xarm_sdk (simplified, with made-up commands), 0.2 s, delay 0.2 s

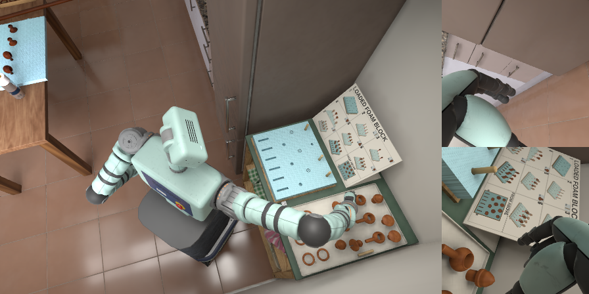R 349 -631 1016, 25 -54 -80, 91 42 1, 61, tips 12 -11 103, 13 89 104, 5 37 63. L 82 383 693, 17 29 -94, -98 8 -16, 81, tips 13 10 103, 18 -89 104, 3 -90 105. Base. Camera -178 -358 2216, 33 26 -91, 57 -82 -3
right.set_servo_cartesian([349.4, -630.6, 1015.9, 179.6, 36.7, 114.4])
right.set_gripper_position(641)
right.move_thumb(12.3, -10.7, 103.2)
right.move_index(13.2, 88.9, 103.9)
right.move_middle(5.1, 36.5, 62.6)
left.set_servo_cartesian([82.3, 383.5, 692.5, -170.5, 17.3, -91.5])
left.set_gripper_position(850)
left.move_thumb(12.8, 10.3, 103.3)
left.move_index(17.8, -89.0, 104.3)
left.move_middle(3.4, -89.5, 105.2)
base.move(0.0, 0.0, 0.0)

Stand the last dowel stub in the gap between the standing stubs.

right.set_servo_cartesian([308.4, -701.3, 1009.0, 179.4, 27.8, 88.1])
right.set_gripper_position(643)
right.move_thumb(12.9, -10.2, 103.2)
right.move_middle(5.2, 36.5, 61.8)
left.set_servo_cartesian([82.4, 383.5, 692.5, -170.5, 17.2, -91.5])
